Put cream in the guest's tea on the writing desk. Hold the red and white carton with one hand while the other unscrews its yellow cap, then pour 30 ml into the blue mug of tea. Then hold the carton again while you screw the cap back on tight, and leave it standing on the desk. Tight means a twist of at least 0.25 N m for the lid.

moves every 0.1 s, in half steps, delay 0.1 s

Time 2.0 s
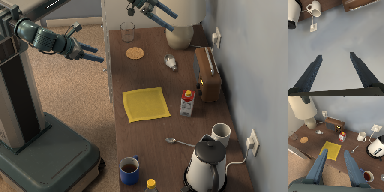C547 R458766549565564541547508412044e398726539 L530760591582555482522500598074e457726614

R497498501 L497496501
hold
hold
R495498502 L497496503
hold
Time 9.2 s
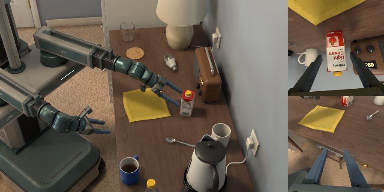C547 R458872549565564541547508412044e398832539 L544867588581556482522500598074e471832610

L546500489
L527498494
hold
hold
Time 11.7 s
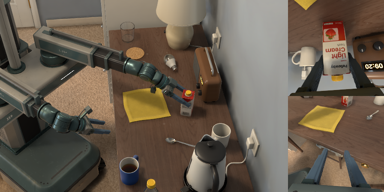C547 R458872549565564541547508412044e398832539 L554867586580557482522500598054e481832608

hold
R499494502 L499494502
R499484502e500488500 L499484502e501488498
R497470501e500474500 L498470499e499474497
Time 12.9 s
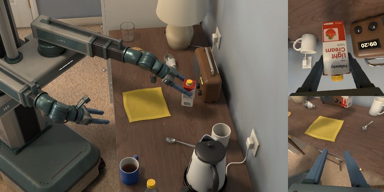C547 R458852550566563541547508412044e397812539 L554848586581555482522500598054e480812608

R497446501e498456499 L497444501e498456499
R497446501e498456499 L497446501e498456499
R497446501e500454500 L497446501e498454499
R497452501e502456501 L497450501e501456498
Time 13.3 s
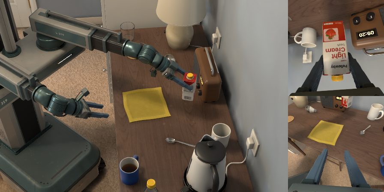C547 R458844550566563541547508412044e397804539 L554839586581555482522500598054e480804608

R497462501e504458502 L497460501501500503500e503458497
R500478500e504476502 L497476501e503476497
hold
hold
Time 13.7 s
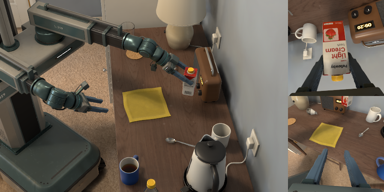C547 R458836550565564541547508412044e398796539 L554832586580557482522500598054e481796608

hold
hold
R501498498502502501500 L497498488503504499500
R503498493502504501500 L497498472504508500500
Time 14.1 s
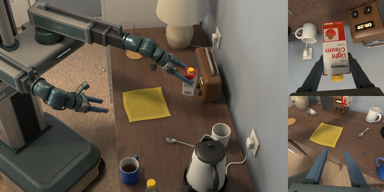C547 R458837549565564541547508412044e398796539 L554832586580557482522500598054e481796607

R507500488503506503500 L497500457506514501500
R511500485505508504500 L492500447507520499500
R515500480505510504500 L488502436509524499500
R514500478507512505500 L486504426513530499500
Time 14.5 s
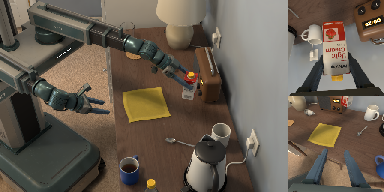C547 R460837547565565540543511411044e400796537 L553833578578558477531496595054e482796604

R516500474507514505500 L482506416515534500500
R516502472507516505500 L478508410515538500500
R516502472508516508500 L472510408518542499500
R516500472508516508500 L469512410518542499500
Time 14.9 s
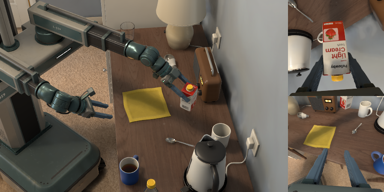C547 R464838542566566536533517407044e403796534 L550835560571561465553487584054e484796595

R515500470507514505500 L466512413518544499500
R515500471507514505500 L461514418520544500500
R515500471508516506500 L458516421520546500500
R515500471508516506500 L456518425520546500500
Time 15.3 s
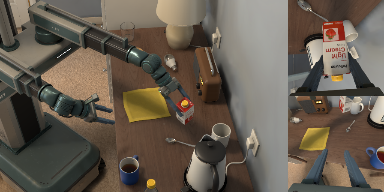C547 R467838535567567533522524405044e406796530 L544838541558567453576477561054e487796585

R515500470507516505500 L454518430520546500500
R515500470507516505500 L452520436520546500500
R515500471507516505500 L451520442520548500500
R516500472507516505500 L449520446522550501500
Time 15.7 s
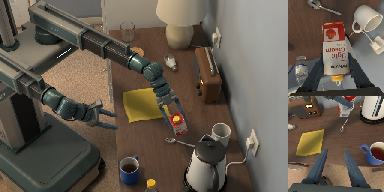C547 R471839529568568529510530405044e410796527 L535843526540574446591471528054e489796575

R517500470508516506500 L449522452522548501500
R518500473509514504500 L448522458520548500500
R518500473507514503500 L450522465520550498500
R520500474507514503500 L452520470522550499500
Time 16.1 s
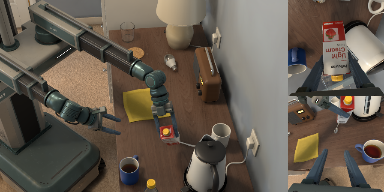C547 R475840523568569525498536407044e413796523 L524848515521582447595470490054e492796564

R522498475507514505500 L454518476522550501500
R524498475507514503500 L457516484522550501500
R525498478507514503500 L461516490522550501500
R527498479507514503500 L464514493522552499500
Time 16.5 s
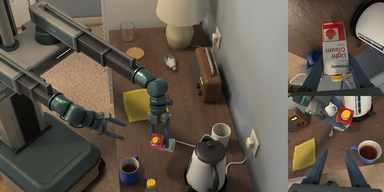C547 R480840517568570522488540409044e418796519 L515853510502590456584475452054e495796554

R528500480507514503500 L468512497522552499500
R530500480507512503500 L472510503522550499500
R531498483507510503500 L477508508522548499500
R532498486506510502500 L483506508520546500500
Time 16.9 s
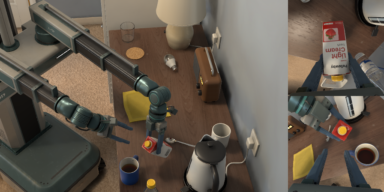C547 R486841512568571519478545413044e424796516 L508856509489596473560485421054e497796543

R529498489506510502500 L490502509517540501500
R525498491506508502500 L494500508515532500500
R520496493504506500500 L497498507512526498500
R515496496503504499500 L499498508509522499500
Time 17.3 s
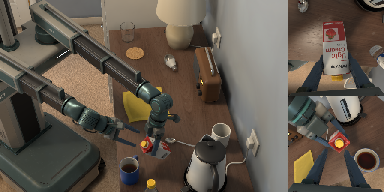C547 R493841509568571518471548417044e431796514 L506858510483598490534496406054e499796535

R507496499 L499496506
hold
hold
R506504502496496505500 L497492507500500504500
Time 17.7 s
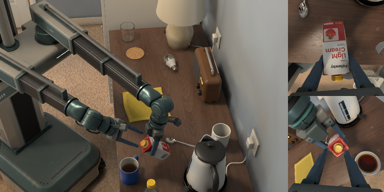C547 R495841509568571518470549418044e433796513 L506858511482598496525500403054e500796532

R514512504492494508500 L494490513501498509500
R519514506492494509500 L495490511498498510500
R517510507492494508500 L496492505499500508500
R513508506493494506500 L496492500499500508500
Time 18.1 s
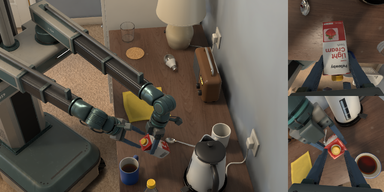C547 R498843509564575517470544416044e437796514 L505857513477597495526501403054e502796534

R507506503494496504500 L496492498
R505502504 L497494501498500504500
L497494501
R500498500500500500500
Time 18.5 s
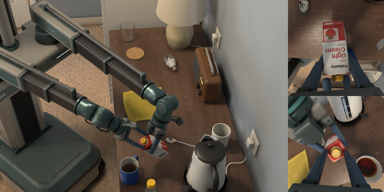C547 R500845510561578516471540413044e441796515 L504857513472596494525501403054e504796534

hold
R499496502500500500460
R497496503500500500460
R497496501500500500460
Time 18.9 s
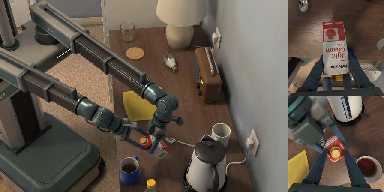C547 R500845510561578516471540413044e442796514 L504857513472596494525501403054e504796534

hold
R499496502500500500464
hold
hold
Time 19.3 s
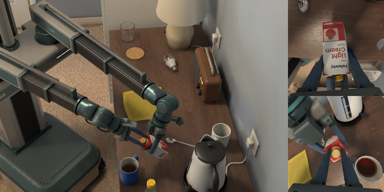C547 R500845510561578516471540413026e442796514 L504857513472596494525501403054e504796534

hold
hold
hold
hold
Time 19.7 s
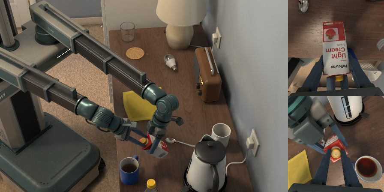C547 R500845510561578516471540413026e441796515 L504857513472596494525501403054e504796534

hold
R499496502
R501496503
hold
hold
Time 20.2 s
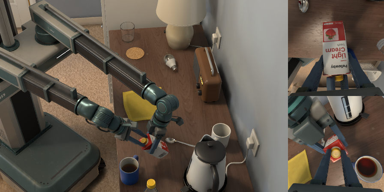C547 R500845510561578516471540413026e442796515 L505857513472596494525501403054e504796534

hold
R499496502486482496500
R499496502469460491500
R499494502452436486500
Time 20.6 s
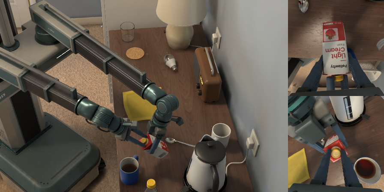C547 R500846510561578515478535409026e442796515 L505857512472596494526501403054e504796534

R499494502438420482500
R499494502432412481500
R499496502430410481500
R500496500432410481500
